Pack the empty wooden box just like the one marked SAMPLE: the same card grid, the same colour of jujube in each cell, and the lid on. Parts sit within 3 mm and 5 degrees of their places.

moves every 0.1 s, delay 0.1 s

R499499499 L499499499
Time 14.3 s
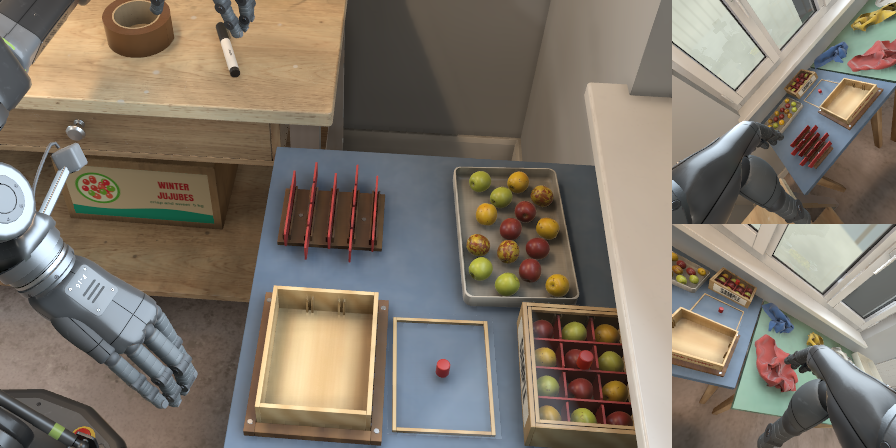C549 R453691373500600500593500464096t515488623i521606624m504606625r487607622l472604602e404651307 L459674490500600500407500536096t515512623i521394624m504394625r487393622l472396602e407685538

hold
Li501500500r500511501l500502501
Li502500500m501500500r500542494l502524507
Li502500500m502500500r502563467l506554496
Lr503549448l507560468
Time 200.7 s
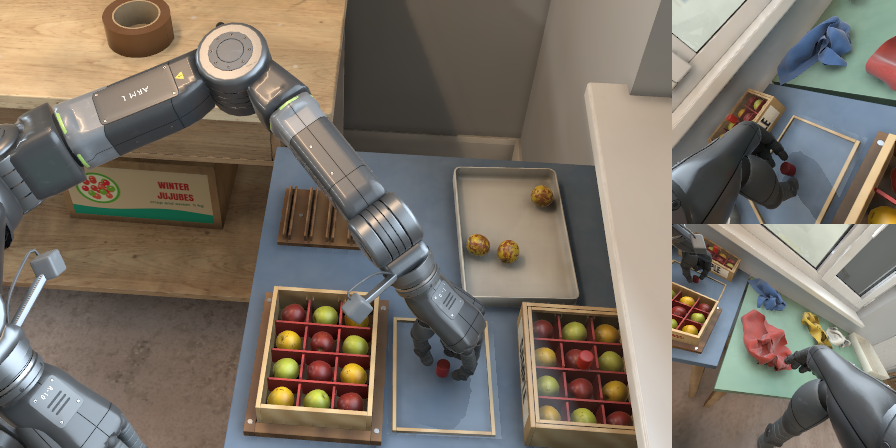C549 R445711356500600500590500456096t515488623i521606624m504606625r487607622l472604602e408685293 L539752409500600500414500551016t515475624i515432625m507457574r490460566l478461559e470689483

Lt500497500i500502500m500500499
Li499500500m499500500
Lt500496500i500501500
Lt500496499i500505499
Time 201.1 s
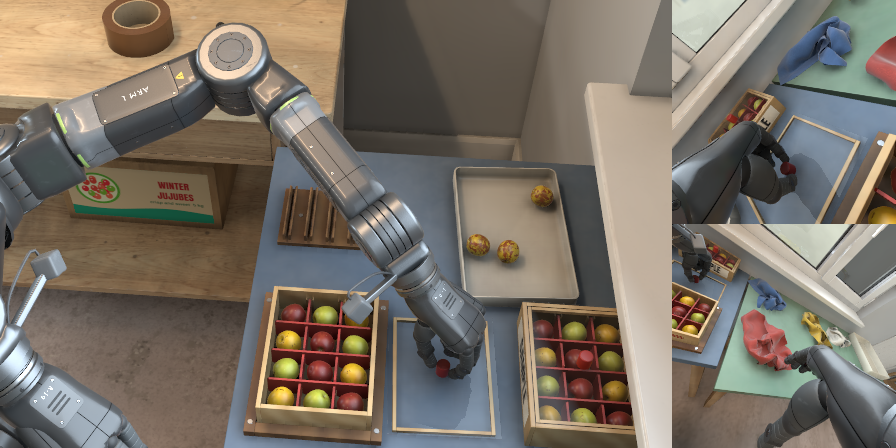C549 R445711356500600500590500456096t515488623i521606624m504606625r487607622l472604602e408685293 L539752409500600500414500551009t515470624i515436625m506457574r490460566l478461559e470689483

Lt500492498i501509498m500500497r500500497l501499498
Lt500492497i501509497
L499494500m501500497r500500497l501499497
L499487500m500500497r500500497
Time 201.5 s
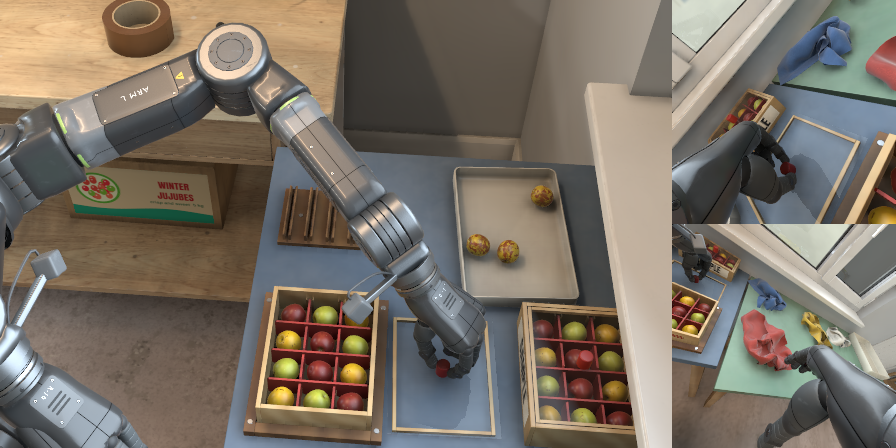C549 R445711356500600500590500456096t515488623i521606624m504606625r487607622l472604602e408685293 L539752409500600500414500551005t515468624i516439625m506456571r490460563l479460558e470689483

L499478500t501492498i501507498m500500497l500500498
L499471500m500500497r500500497l500500498
L493467500
L482465500m500500497r500500497l500499498
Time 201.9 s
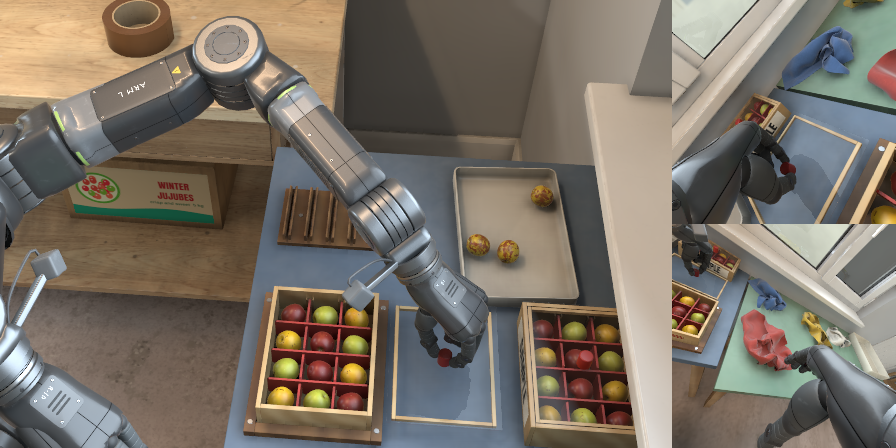C549 R445711356500600500590500456096t515488623i521606624m504606625r487607622l472604602e408685293 L539742409500600500414500551005t515468624i516439625m506456568r491460560l479460555e469685484

L469470501500501500500
L458479502t501493498m500500497r499499498l500499498e488493520
L451490503500501500500
L450496503500501500500
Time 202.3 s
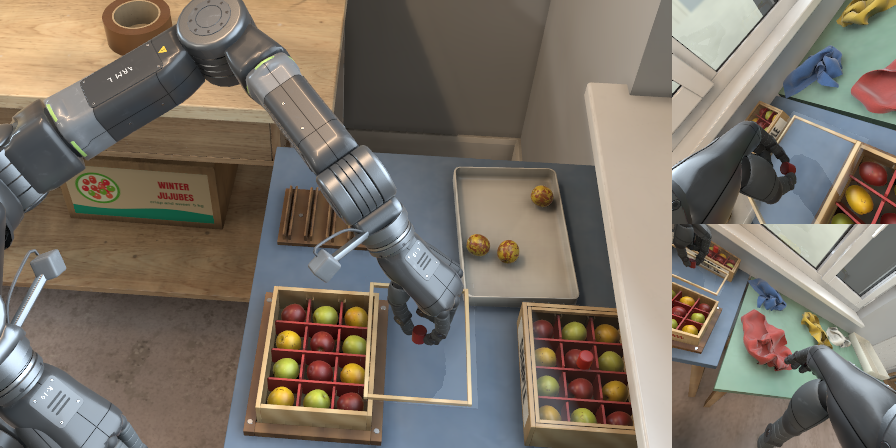C549 R445711356500600500590500456096t515488623i521606624m504606625r487607622l472604602e408685293 L525732410500600500414500551005t515468624i516439625m507456565r490459558l479459552e463681493

L450499503m500499498r500499499l500499499
L453500502500501501500
L462503502
L473507501r500498499
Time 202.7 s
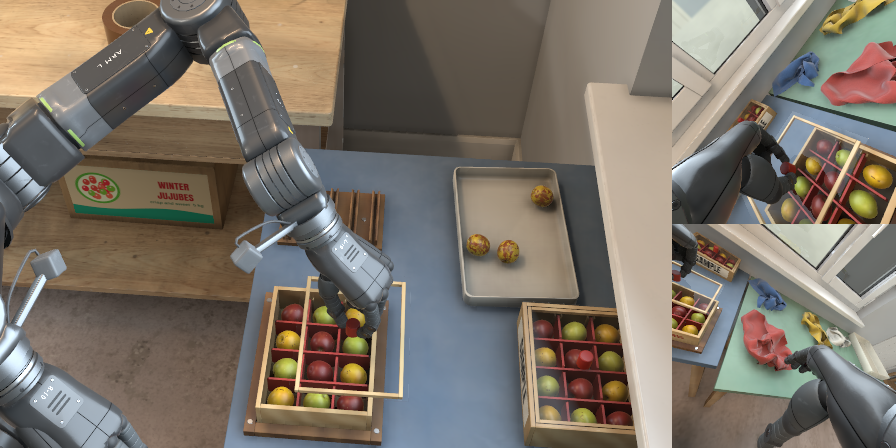C549 R445711356500600500590500456096t515488623i521606624m504606625r487607622l472604602e408685293 L505732411501600499415501553006t515468624i516439625m507455563r490458557l478458551e457680500

L484507500
L493503500
L498500500500501500500
hold
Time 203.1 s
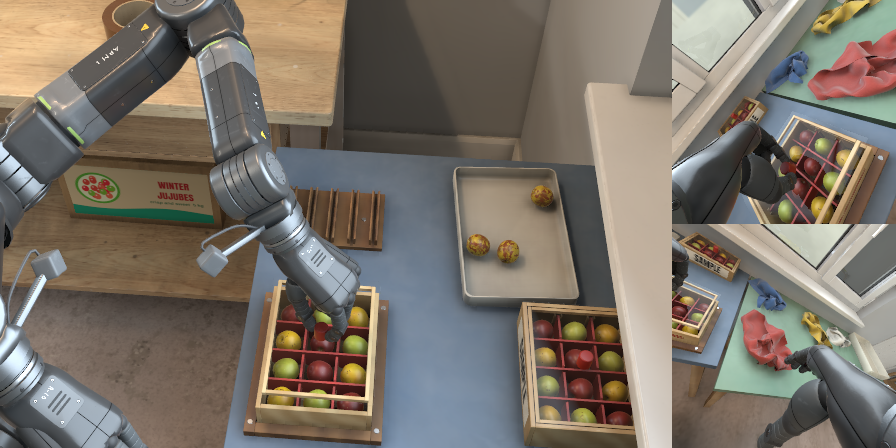C549 R445711356500600500590500456096t515488623i521606624m504606625r487607622l472604602e408685293 L499735411500600500415500553006t515468624i516439625m507455562r490457556l478458551e457680501

hold
L498502500501500500500e503504498
L497506500501500499500
L497509500
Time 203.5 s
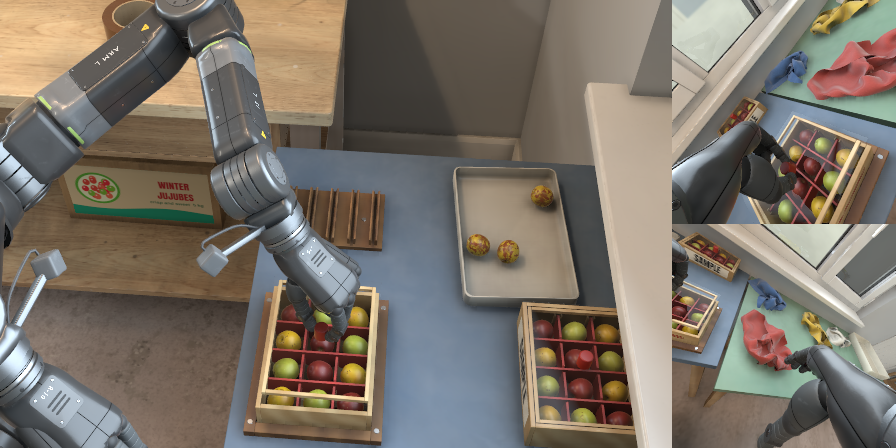C549 R445711356500600500590500456096t515488623i521606624m504606625r487607622l472604602e408685293 L499735411500600500415500553006t515468624i516439625m507455562r490457556l478458551e457681501

L498509500500500499500
L498509499
L499507499
hold
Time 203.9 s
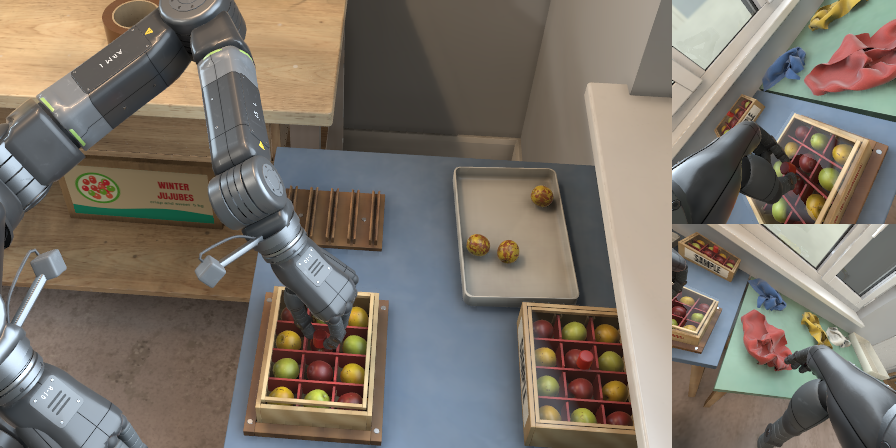C549 R445711356500600500590500456096t515488623i521606624m504606625r487607622l472604602e408685293 L499740411501600500415501553006t515468624i516439625m507455562r490457556l478458551e458683501

L499500500
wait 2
L499499500t500496499i500504499
Lt500501500i500501500
Li500499500
Lt500502500i500498500
Lt500502500i500498500
Lt500503500i500497500
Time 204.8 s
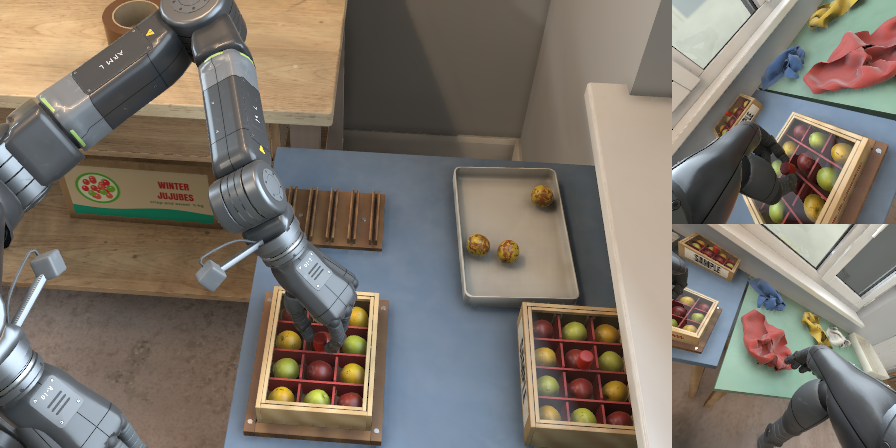C549 R445711356500600500590500456096t515488623i521606624m504606625r487607622l472604602e408685293 L499741412501600500415501553009t515470624i515437625m507455562r490457556l478458551e458683501

Lt500505500i500495500m500501504r500502504l501502502
Li500495500r500501503l500501503
Lm500500506r500502507l500502505
Lm500500506r500500504l500501503
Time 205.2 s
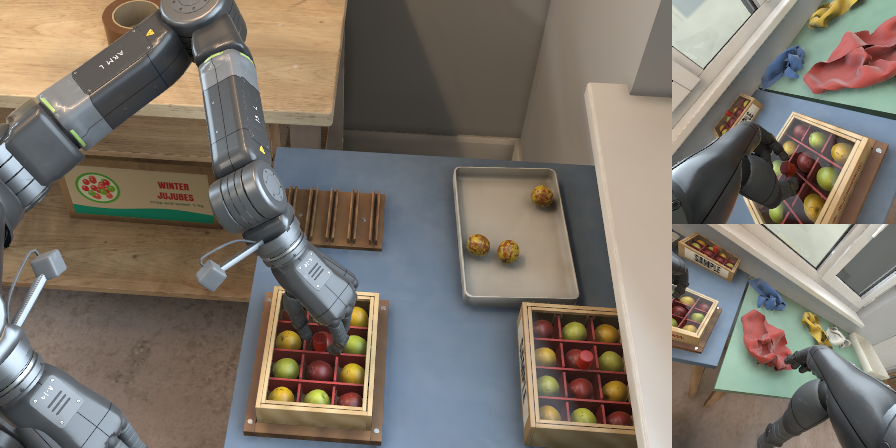C549 R445711356500600500590500456096t515488623i521606624m504606625r487607622l472604602e408685293 L499741412501600500415501553016t515475624i515432625m507456567r490459560l478460555e458683501

L499494500m500500506r500500504
L499485500m500501504r500500502l500500502
L497477500m500500502r500500502
L494473501m500500502
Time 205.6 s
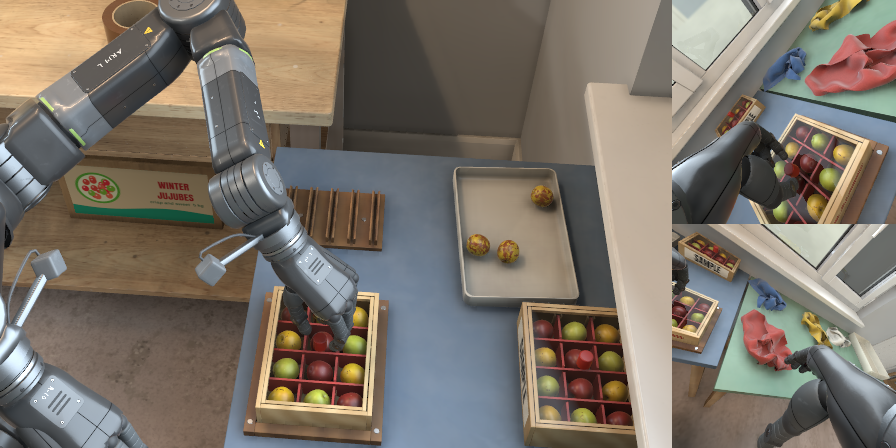C549 R445711356500600500590500456096t515488623i521606624m504606625r487607622l472604602e408685293 L499736412502600500415501553016t515475624i515431625m507457573r490459564l478460558e457681502

L487471504t500501501r500501501l501500501
L477467508r500501501l501500501
L470466512e486496513
L468468513r500500501l500501501
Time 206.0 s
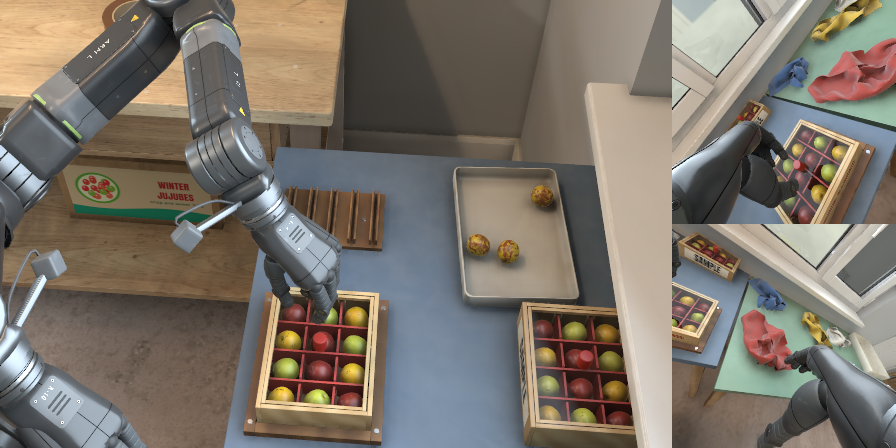C549 R445711356500600500590500456096t515488623i521606624m504606625r487607622l472604602e408685293 L492725414502600500415501553017t515476625i515431625m507457574r490460565l479460559e453678504

L471473511
L477478508
L485485505
L493494502
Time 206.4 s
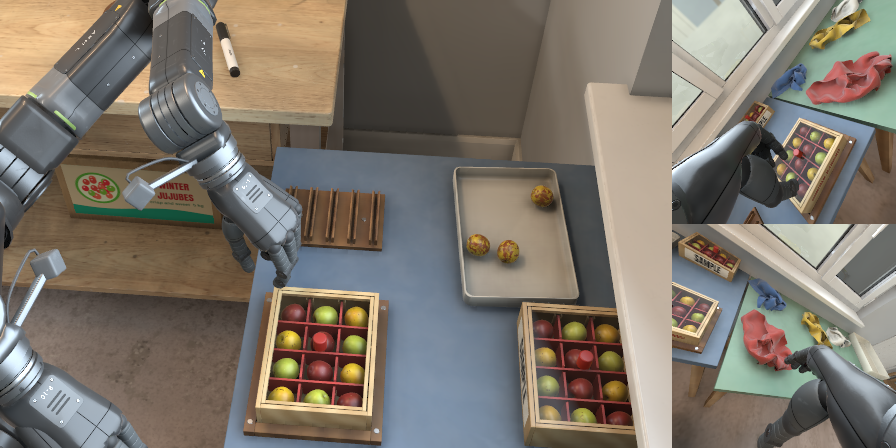C549 R445711356500600500590500456096t515488623i521606624m504606625r487607622l472604602e408685293 L481714419502600500415502553017t515476625i515431625m507457574r490460566l478461560e447676510

hold
hold
hold
hold
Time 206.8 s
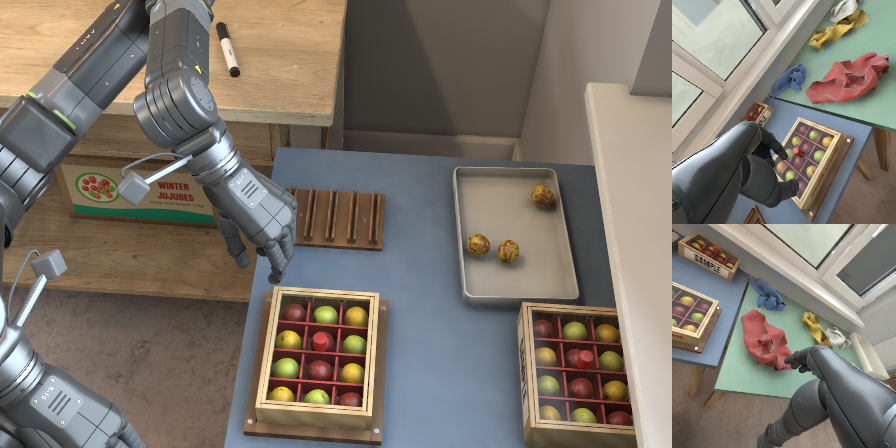C549 R445711356500600500590500456096t515488623i521606624m504606625r487607622l472604602e408685292 L480714419501600500415501553017t515476625i515431625m507457574r490460566l478461560e447676510

hold
hold
hold
hold
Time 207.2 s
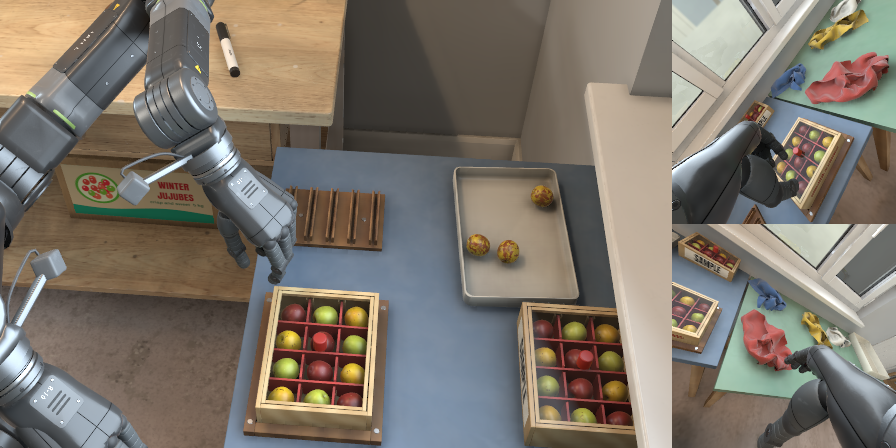C549 R445711356500600500590500456096t515488623i521606624m504606625r487607622l472604602e408685293 L480714419501600500415501553017t515476625i515431625m507457574r490460566l478461560e447676510

hold
hold
hold
hold
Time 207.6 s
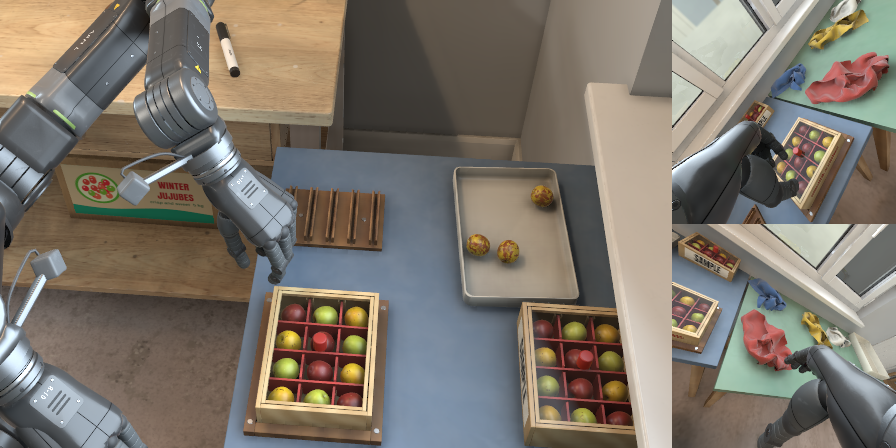C549 R445711356500600500590500456096t515488623i521606624m504606625r487607622l472604602e408685293 L480714419501600500415501553017t515476625i515431625m507457574r490460566l478461560e447676510

done
